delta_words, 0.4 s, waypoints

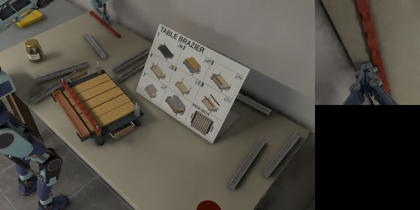R -293 938 1592, 24 95 18, -76 30 -57, 0. Base. Camera 963, 0 72 69, 100 -1 0

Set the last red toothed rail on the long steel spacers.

R right 1 down 2 away 1 tipaway 0 open 1 B500500500
